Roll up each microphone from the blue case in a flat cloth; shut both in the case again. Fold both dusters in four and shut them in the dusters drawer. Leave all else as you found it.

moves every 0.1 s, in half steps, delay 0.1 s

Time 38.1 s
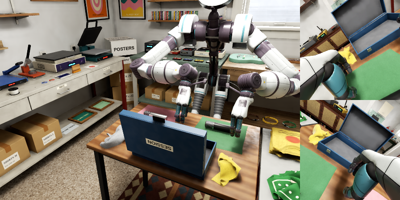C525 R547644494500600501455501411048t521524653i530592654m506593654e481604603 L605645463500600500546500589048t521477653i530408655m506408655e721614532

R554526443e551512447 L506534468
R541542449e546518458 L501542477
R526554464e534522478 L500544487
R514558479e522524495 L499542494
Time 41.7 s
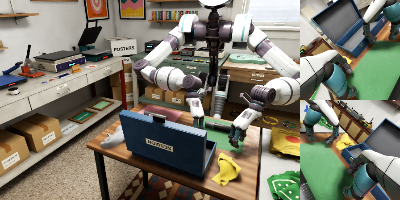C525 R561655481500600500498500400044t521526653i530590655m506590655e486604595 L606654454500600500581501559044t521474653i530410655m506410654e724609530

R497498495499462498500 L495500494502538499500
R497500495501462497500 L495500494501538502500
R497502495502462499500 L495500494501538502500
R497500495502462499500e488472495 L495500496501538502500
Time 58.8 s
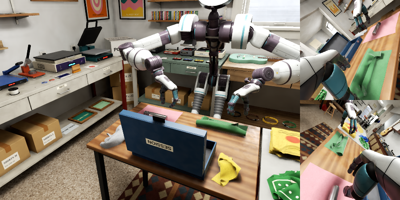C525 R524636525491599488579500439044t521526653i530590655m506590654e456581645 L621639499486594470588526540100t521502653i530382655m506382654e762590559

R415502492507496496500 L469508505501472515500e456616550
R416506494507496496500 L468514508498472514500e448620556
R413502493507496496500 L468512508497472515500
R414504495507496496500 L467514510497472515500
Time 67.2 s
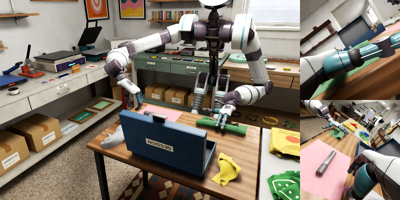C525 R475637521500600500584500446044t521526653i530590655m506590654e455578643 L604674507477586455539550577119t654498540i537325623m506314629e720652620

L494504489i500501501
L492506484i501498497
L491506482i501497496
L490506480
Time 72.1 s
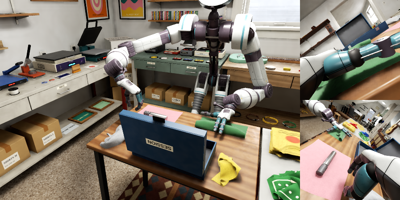C525 R475637521500600500584500446044t521526653i530590655m506590654e455578643 L599676498476586455540550577119t654498540i537326623m506314629e715655612

L508504516i501501502
L508504516i499501501
L508504516i498500501
L508506516i497501501
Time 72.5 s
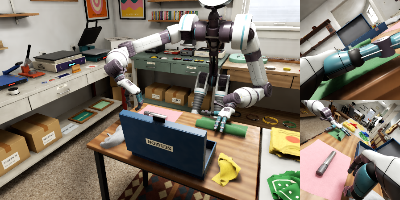C525 R475637521500600500584500446044t521526653i530590655m506590654e455578643 L601675501477586455539550577119t654498540i538325623m506314629e716655615

L508504516i497501501
L508504516i498500499
L508504516i500500499
L508502516i502501501
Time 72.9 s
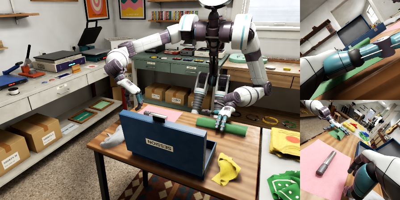C525 R475637521500600500584500446044t521526653i530590655m506590654e455578643 L603676505477587455539550577119t654498540i535325622m506314629e718654619

L508500516
L508502516
L507504514
L506504512i501501502
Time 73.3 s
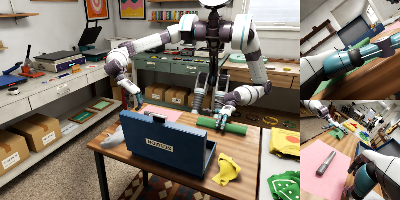C525 R475637521500600500584500446044t521526653i530590655m506590654e455578643 L604676508477587455539550577119t654498540i536324621m506314629e719653622

L505504509i502503504
L503504505
Li502507507
hold
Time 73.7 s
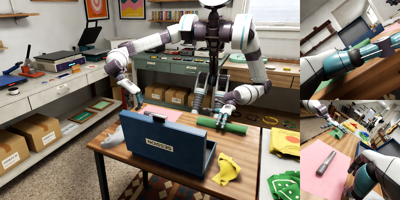C525 R475637521500600500584500446044t521526653i530590655m506590654e455578643 L605675510477586455539551577119t654498540i537323620m506314629e720652625

Li502506506
Li501506506
Li500504505
Li498503504
Li498502503
Li497503503
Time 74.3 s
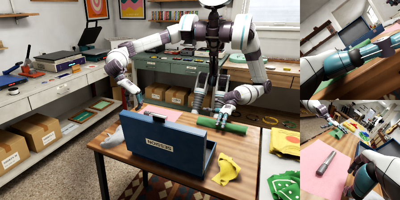C525 R475637521500600500584500446044t521526653i530590655m506590654e455578643 L605675510477586455539551577119t654498540i537325622m506314629e720652625

Li499501501
Li501497496
Li502497496
L503508501i504497496
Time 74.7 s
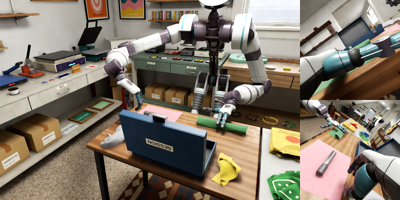C525 R475637522500600500584500446044t521526653i530590655m506590654e455578643 L605675510477586455539551577119t654498540i536322619m506314629e720652625

L504502503i504497496
L504502507i504498496
L505500509i500501501
L506502512i498502503
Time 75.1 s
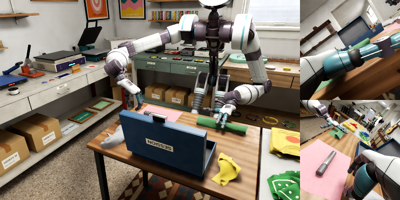C525 R475637521500600500584500446044t521526653i530590655m506590654e455578643 L606675511477587455539550577119t654498540i540318614m506314629e720652626

L508504516501498497500i496501502
L509504518i495500501
L507502519502498499500i495502502
L506502517502498499500i497503504
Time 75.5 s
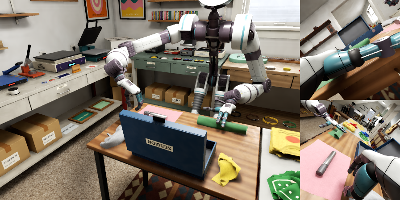C525 R475637521500600500584500446044t521526653i530590655m506590654e455578643 L607675514478587455539550577119t654498540i536319615m506313629e721651629

L506502517i501506507
L509504518500498500500i503506507
L509504518500498500500i506506507
L507506519502498499500i507508508
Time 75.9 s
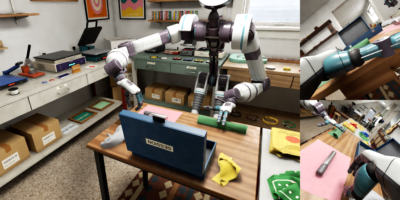C525 R475637521500600500584500446044t521526653i530590655m506590654e455578643 L609675517478586455538550578119t654498540i535322619m506313629e721650634

L507504519503498496500i506508508
L506506517503498496500i504508508
L506506517503498496500i500506506
L507506519i497504505
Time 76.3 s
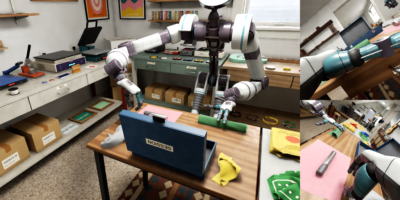C525 R475637521500600500584500446044t521526653i530590655m506590654e455578643 L610674521479586454536551578119t654498540i541324621m506313629e721649640

L507506519503498496500i494503504
L509504518i492502503
L509504518i492505505
L508504516i497505506
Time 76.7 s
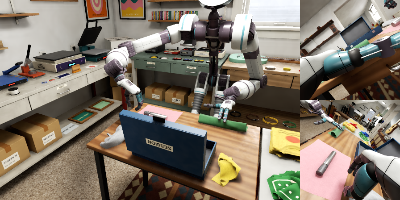C525 R475637521500600500584500446044t521526653i530590655m506590654e455578643 L612674524480586454536551579119t654498540i536322619m506313628e721648645

L506506512504498498500i503504505
L505506509i506505505
L504506507i507502502
Li507503502
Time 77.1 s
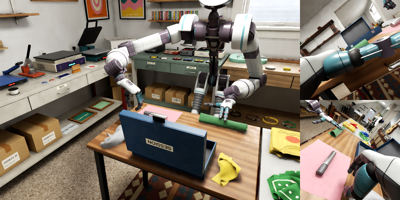C525 R475637521500600500584500446044t521526653i530590655m506590654e455578643 L613674527480586454535551579119t654498540i535322619m506312628e721646648

Li503506506
Li500507508
L500504500i497504505
Li495504505
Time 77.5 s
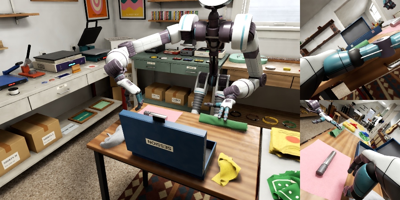C525 R475637521500600500584500446044t521526653i530590655m506590654e455578643 L613674527480586454535550579119t654498540i540323619m507313628e721646649

Li493505506
Li494506506
Li496507508
Li500507508
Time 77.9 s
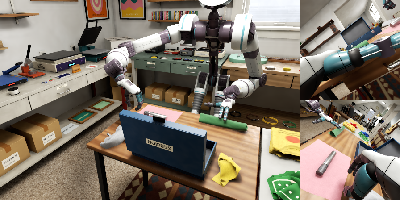C525 R475637521500600500584500446044t521526653i530590655m506590654e455578643 L613674527480586454535550579119t654498540i534323620m506313628e721646649

Li503508508
Li507504505
Li507504504
L499504498i507503503
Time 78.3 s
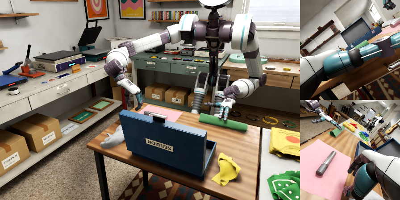C525 R475637521500600500584500446044t521526653i530590655m506590654e455578643 L613674527480586454535551579119t654498540i536323620m506313629e721646649

L499502498i505497496
L498498496i501497496
L496492493i497497496
L495484487502504499500i495500501
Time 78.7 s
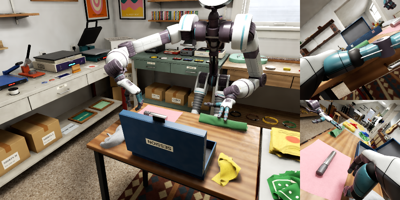C525 R475637521500600500584500446044t521526653i530590655m506590654e455578643 L613674527480587454535550579119t654498540i542321618m506313629e721646649

L494486483502504499500i496504504
L494492480502504499500i498503504
L495496487i500498497
Li500497496
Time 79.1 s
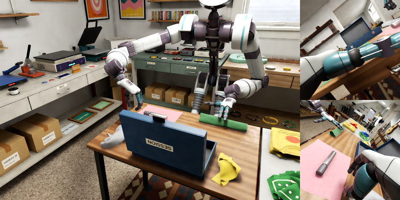C525 R475637521500600500584500446044t521526653i530590655m506590654e455578643 L612671524480587455537549579119t654498540i537325623m506313629e723647642

Li500497496
hold
L500504500498504501500
L502510499496508502500
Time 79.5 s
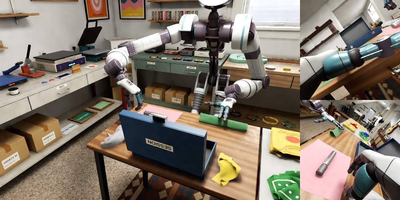C525 R475637521500600500584500446044t521526653i530590655m506590654e455578643 L612671524480587456537549579119t654498540i537324621m506313629e723647640

L502510499i501497496
L500508500
L498504501501500502500
hold
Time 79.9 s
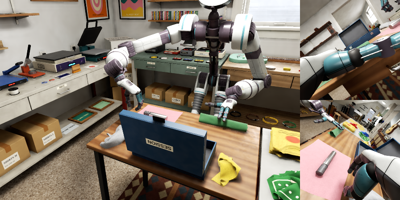C525 R475637521500600500584500446044t521526653i530590655m506590654e455578643 L612672523478586455540550577119t654498540i537323620m506314629e726646640

L500504500
L502504499
L502504499
hold
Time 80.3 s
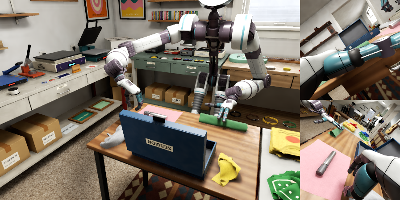C525 R475637521500600500584500446044t521526653i530590655m506590654e455578643 L612673523477587455539550577119t654498540i537323620m506314629e725646640

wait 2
L501500502
L502502504
L503504505
L503504510
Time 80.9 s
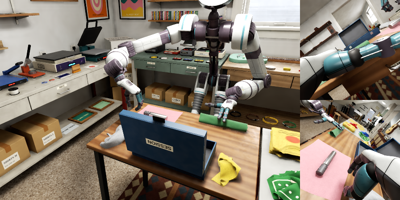C525 R475637521500600500584500446044t521526653i530590655m506590654e455578643 L612673524477587455539550577119t654498540i537323620m506313629e726646640

L505504513
L507502514
L508502516500498500500
L508502516i500498497
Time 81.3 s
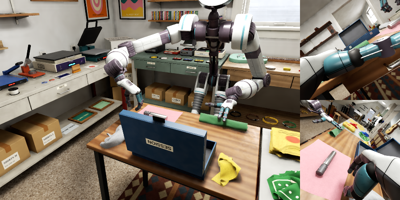C525 R475637521500600500584500446044t521526653i530590655m506590654e455578643 L613674526477586455539550577119t654498540i537322619m506314629e726645643

L506502517i500498498
L506502517
L507500519502498499500i500500499
L509500518i500502503
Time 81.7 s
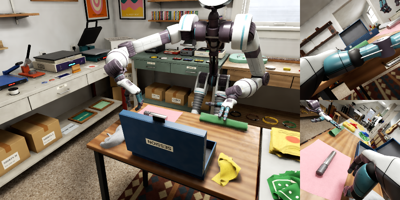C525 R475637521500600500584500446044t521526653i530590655m506590654e455578643 L615674529477586455539550577119t654498540i537320617m506313629e726643649

L509502518i500504505
L508504516499498498500
L506504517i500502502
L506504517i500502502
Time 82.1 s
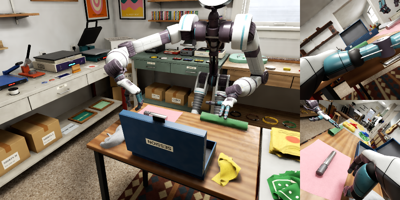C525 R475637521500600500584500446044t521526653i530590655m506590654e455578643 L616674533478586455538550578119t654498540i537322619m506312628e726641654

L507504519502498499500i500503503
L508502516i500506506
L509502518i500507508
L509504518
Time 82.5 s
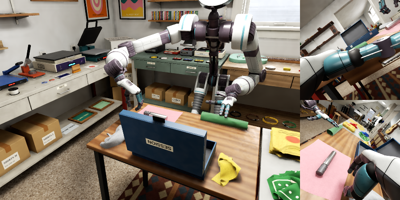C525 R475637521500600500584500446044t521526653i530590655m506590654e455578643 L618674536478586454536551578119t654498540i537323620m506312627e724639660

L508506516504498498500i500505506
L507506514i500504504
L506504511i500501501
L504504507
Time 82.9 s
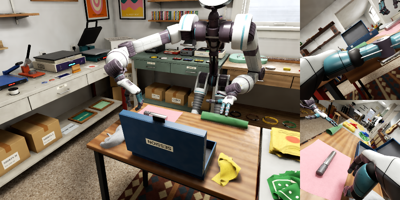C525 R475637521500600500584500446044t521526653i530590655m506590654e455578643 L619673540478586453536551578119t654498540i537325622m506312627e724636665

hold
L501504502
hold
hold
hold
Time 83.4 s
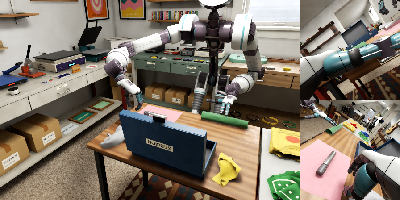C525 R475637521500600500584500446044t521526653i530590655m506590654e455578643 L620674541479586454536551578119t654498540i537325622m506311626e724635666

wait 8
L499498498
L497490495
L494480483505500497500
L487474471507500496500
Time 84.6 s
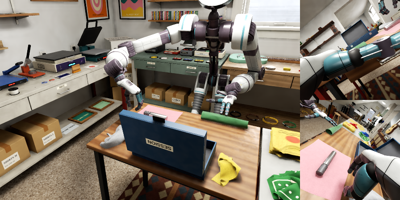C525 R475637521500600500584500446044t521526653i530590655m506590654e455578643 L620673541479586454536550579119t654498540i537325623m506312628e725636666

L481472458509502495500
L477474451511504494500
L483482464
hold
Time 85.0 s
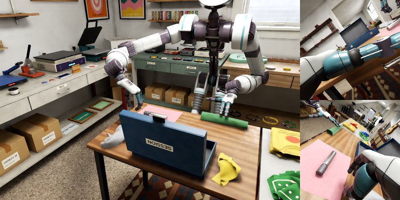C525 R475637521500600500584500446044t521526653i530590655m506590654e455578643 L616668533481589459538545581119t654498540i537325623m506314629e727642649

L499500503502500499500
hold
L500498500
hold
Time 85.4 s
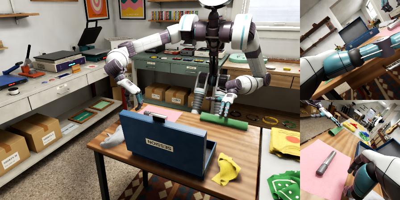C525 R475637522500600500584500446044t521526653i530590655m506590654e455578643 L615667532482590461539543581119t654498540i537325623m506314629e727644645

hold
L494496489502500499500
L489490479504502498500
L487486471505502497500
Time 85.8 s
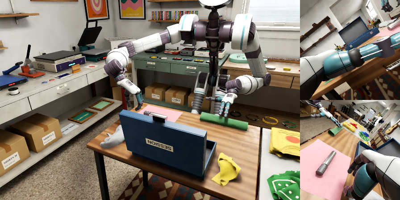C525 R475637521500600500584500446044t521526653i530590655m506590654e455578643 L615667531482590461539543582119t654498540i537325623m506314629e727644644

L486486469506502499500
L482482462510502497500
L478476453514504493500
L478468453520504490500
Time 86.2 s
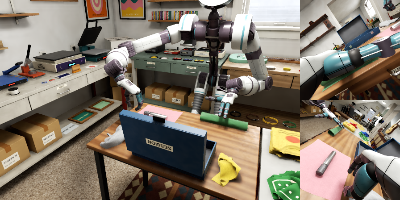C525 R475637521500600500584500446044t521526653i530590655m506590654e455578643 L612664525483592466541538583119t654498540i537325623m506314629e725649631

L481464458523504488500e470522367
L485458467527504486500
L487456471528504484500
L487454475529504483500
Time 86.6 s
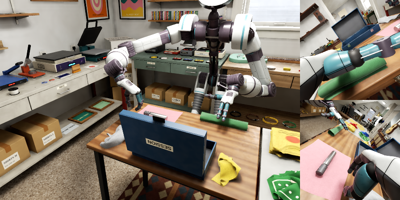C525 R475637521500600500584500446044t521526653i530590655m506590654e455578643 L609657517490597480546522586119t654498540i537325623m506314629e719653606

L487456475532504483500
L488458477528504485500
L491464478525502487500
L493474486517502489500
